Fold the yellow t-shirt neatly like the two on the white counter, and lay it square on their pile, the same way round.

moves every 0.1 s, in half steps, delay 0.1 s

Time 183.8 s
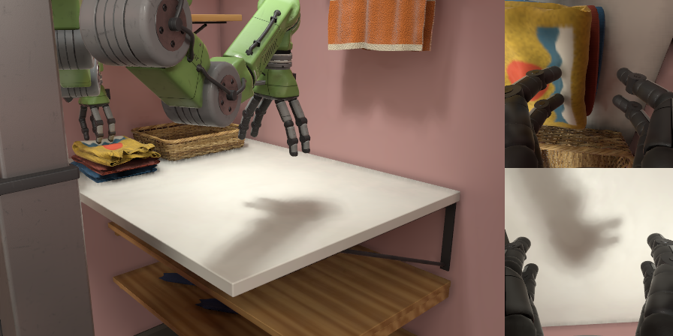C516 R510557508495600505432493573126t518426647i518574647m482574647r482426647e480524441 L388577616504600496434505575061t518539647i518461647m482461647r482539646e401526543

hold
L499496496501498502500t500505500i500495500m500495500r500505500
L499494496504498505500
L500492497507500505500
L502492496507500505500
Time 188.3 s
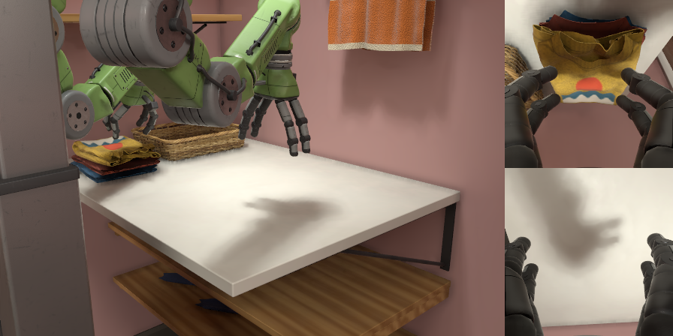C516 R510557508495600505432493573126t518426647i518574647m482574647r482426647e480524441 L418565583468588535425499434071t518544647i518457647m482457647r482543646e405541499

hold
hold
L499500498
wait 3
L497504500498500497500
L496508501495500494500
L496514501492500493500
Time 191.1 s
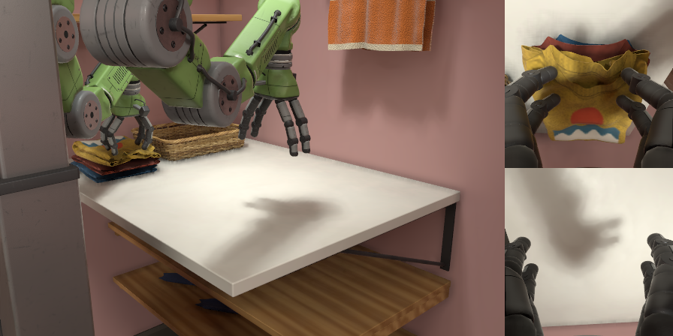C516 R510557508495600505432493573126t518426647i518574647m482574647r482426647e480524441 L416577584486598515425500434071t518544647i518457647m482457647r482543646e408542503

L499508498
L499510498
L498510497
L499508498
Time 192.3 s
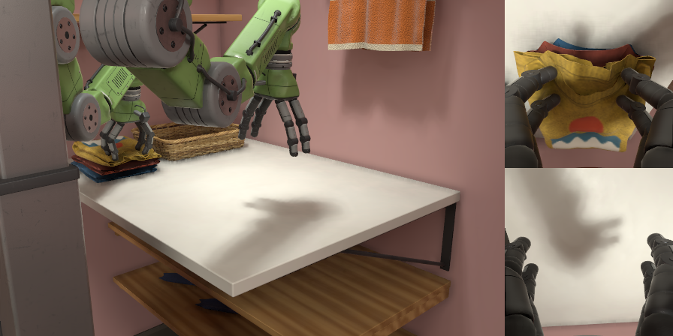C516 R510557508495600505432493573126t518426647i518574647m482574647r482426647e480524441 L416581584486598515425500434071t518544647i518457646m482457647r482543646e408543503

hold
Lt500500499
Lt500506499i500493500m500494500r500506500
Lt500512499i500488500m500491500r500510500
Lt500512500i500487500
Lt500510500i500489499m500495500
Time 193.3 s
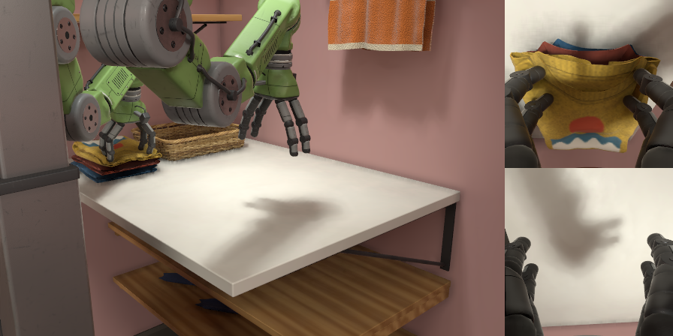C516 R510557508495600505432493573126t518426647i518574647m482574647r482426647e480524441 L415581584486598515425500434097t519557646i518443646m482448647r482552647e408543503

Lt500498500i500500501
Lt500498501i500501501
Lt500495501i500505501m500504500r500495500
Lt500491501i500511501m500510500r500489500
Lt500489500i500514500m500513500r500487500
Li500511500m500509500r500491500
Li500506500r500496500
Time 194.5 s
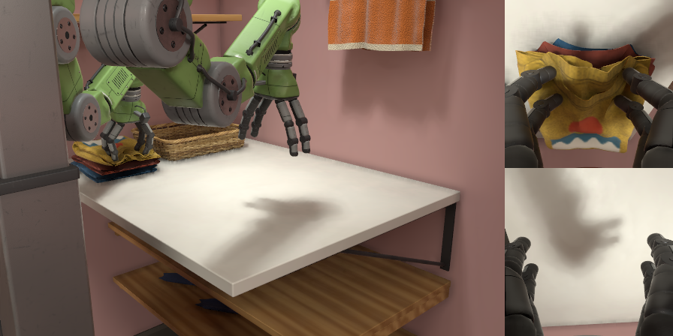C516 R510557508495600505432493573126t518426647i518574647m482574647r482426647e480524441 L416581584486598515425500434074t519545647i518455647m482459647r482541647e408543503

Lt500525501i500476501m500472501r500528501
Lt500527499i500473499m500471499r500530499
Li500476496r500523497
Lt499513496i500483495m500491498r500515496
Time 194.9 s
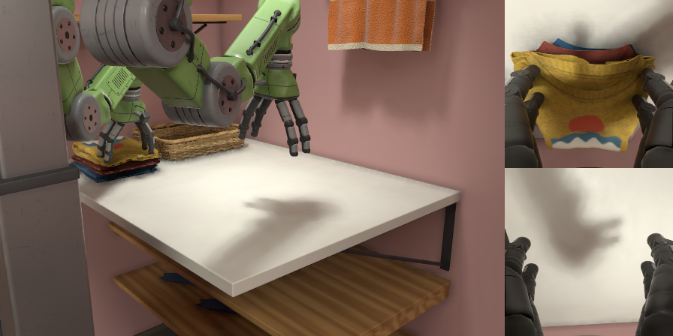C516 R510557508495600505432493573126t518426647i518574647m482574647r482426647e480524441 L415581584486598515425500434126t519573647i518430648m482429648r482571648e408543503

Lt499508496i500488495
Lt500502499r500500499
Lt500496502r500497501
Li500501500r500496501
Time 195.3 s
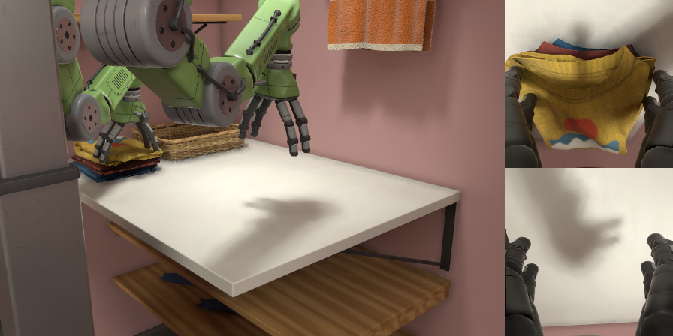C516 R510557508495600505432493573126t518426647i518574647m482574647r482426647e480524441 L415581584486598515425500434126t518578645i518419644m482426647r482576646e408543503

Li500505502
Li500506503
Lt500499500i500505502
hold
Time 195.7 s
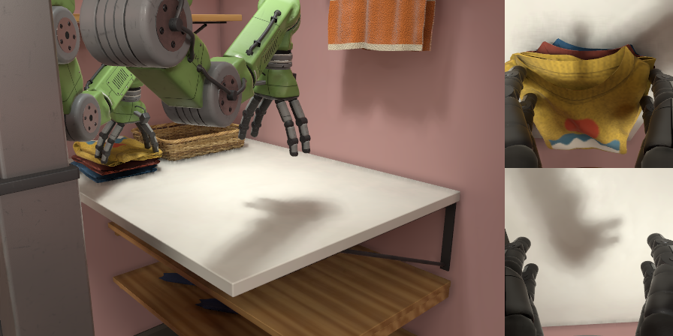C516 R510557508495600505432493573126t518426647i518574647m482574647r482426647e480524441 L416581584486598515425500434126t518574647i518424646m482426647r482574646e408543503

L499496498
L499492498
L500486497501500502500
L500484497
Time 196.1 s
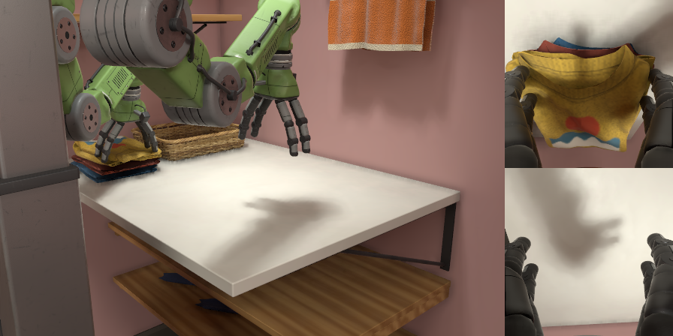C516 R510557508495600505432493573126t518426647i518574647m482574647r482426647e480524441 L416579584486598516425500434126t518574647i518426646m482426647r482574646e408543503

L500482497501500502500
L499480498504500502500
L499478496507500505500
L501478494509498508500
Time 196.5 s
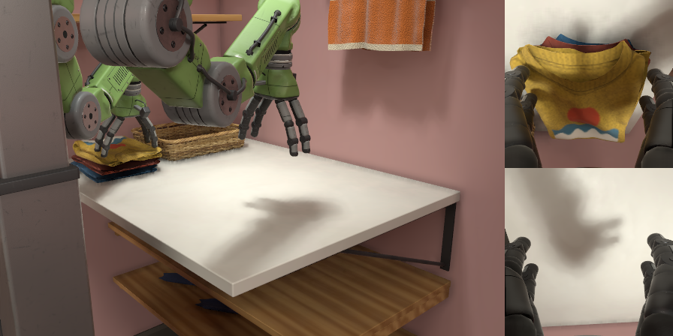C516 R510557508495600505432493573126t518426647i518574647m482574647r482426647e480524441 L416575583484597518425500434126t518574647i518426646m482426647r482574646e408542502

L503478495510498510500
L503480495510500510500
L503480495510500510500
L503482495509500508500
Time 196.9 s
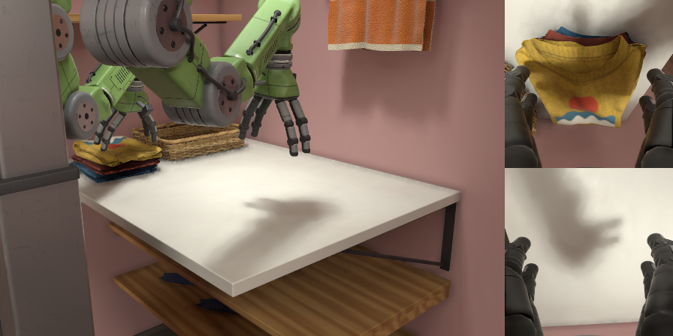C516 R510557508495600505432493573126t518426647i518574647m482574647r482426647e480524441 L416571583477594525425499433126t518574647i518426646m482426647r482574646e407542500

L503484495508500507500
L503486495507500505500
L502492496505500503500
L500496497
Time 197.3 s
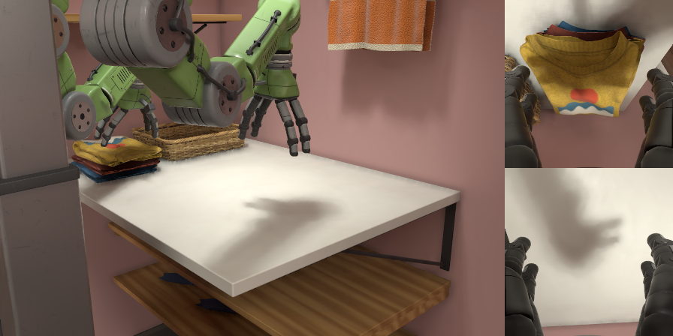C516 R510557508495600505432493573126t518426647i518574647m482574647r482426647e480524441 L417568582473592529426500433126t518574647i518426646m482426647r482574646e406541499

hold
hold
hold
L511494491
L523488484499500498500
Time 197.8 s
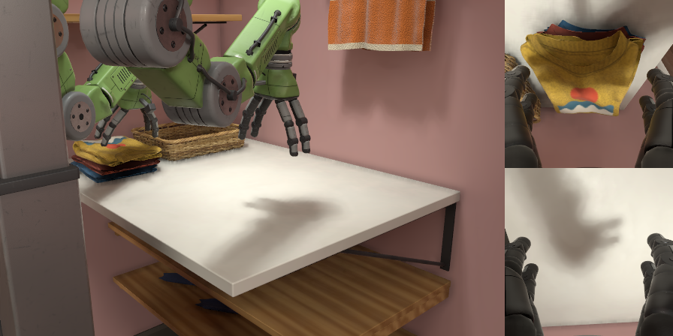C516 R510557508495600505432493573126t518426647i518574647m482574647r482426647e480524441 L417568582473592530426500433126t518574647i518426646m482426647r482574646e406541499

L532486480
L537484476496500498500
L545484473495500497500
L549482472496500495500
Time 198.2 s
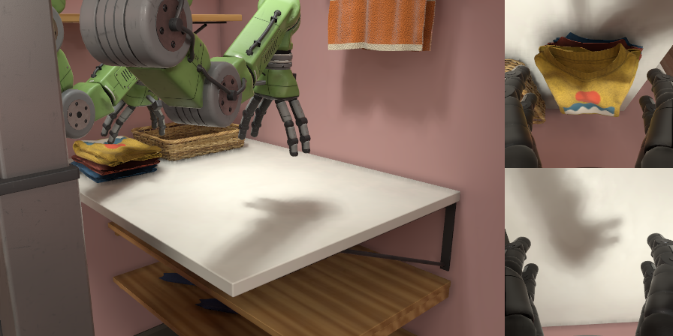C516 R510557508495600505432493573126t518426647i518574647m482574647r482426647e480524441 L424565578474592528425499433126t518574647i518426646m482426647r482574646e406539500

L552482469496500495500
L555482467495500497500
L557484466493500495500
L558484467491500492500
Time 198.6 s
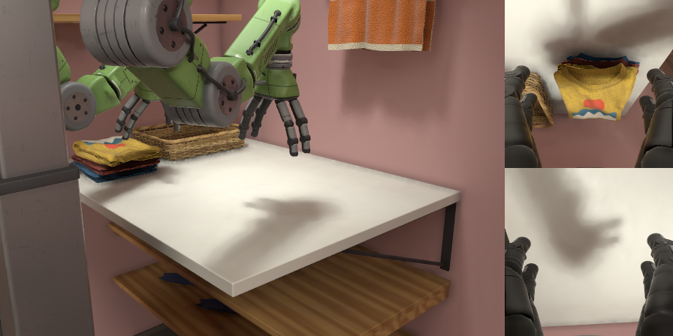C516 R510557508495600505432493573126t518426647i518574647m482574647r482426647e480524441 L436562572476594525426499433126t518574647i518426646m482426647r482574646e406535503

L558484467490500490500
L558486467490500490500
L555488470491502492500
L552488472493500491500
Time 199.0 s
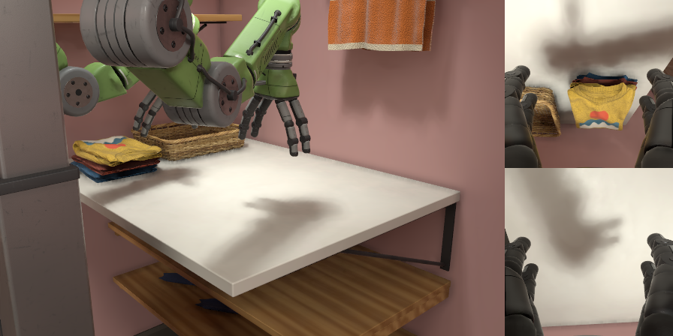C516 R510557508495600505432493573126t518426647i518574647m482574647r482426647e480524441 L449559565482596519425499433126t518574647i518426646m482426647r482574646e408527505

L549490475493500491500
L544492475492500493500
Re500502500 L537492479493500495500e509472505
L529494482495500494500e505480503
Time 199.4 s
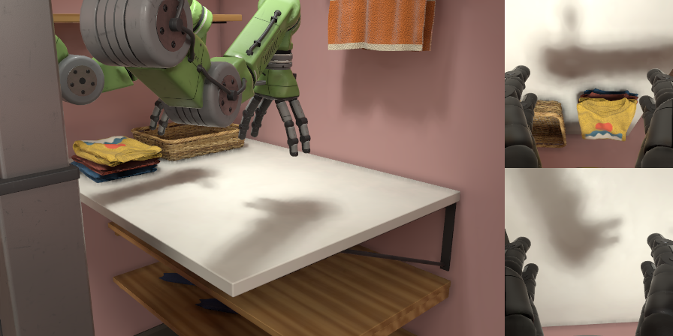C516 R510557508495600505432493573126t518426647i518574647m482574647r482426647e480524441 L459558560486598514425499433126t518574647i518426646m482426647r482574646e411522507

L517496489
hold
hold
hold
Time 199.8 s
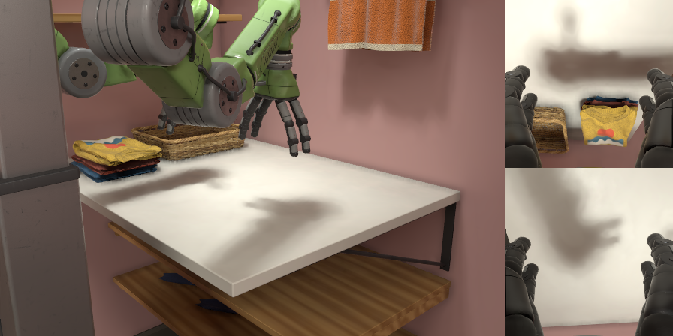C516 R510557508495600505432493573126t518426647i518574647m482574647r482426647e480524441 L462557559488598513425500433126t518574647i518426646m482426647r482574646e412521507

hold
hold
hold
hold
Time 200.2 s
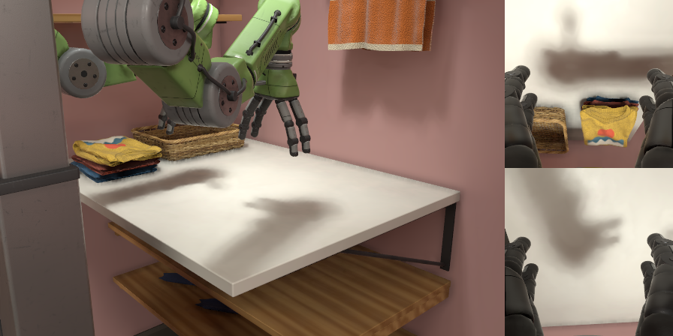C516 R510557508495600505432493573126t518426647i518574647m482574647r482426647e480524441 L462557559488598513425500433126t518574647i518426646m482426647r482574646e412521507

hold
hold
hold
hold
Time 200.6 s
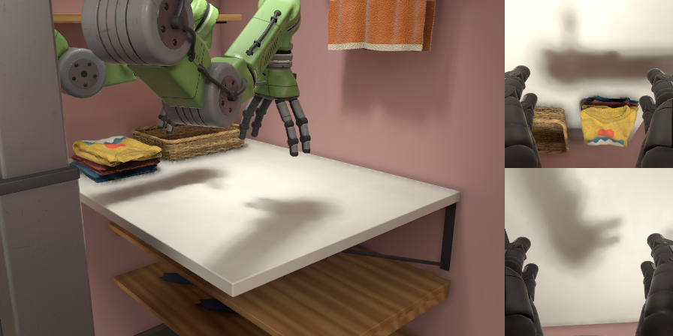C516 R510557508495600505432493573126t518426647i518574647m482574647r482426647e480524441 L462557559488598513425500433126t518574647i518426646m482426647r482574646e412521507

done
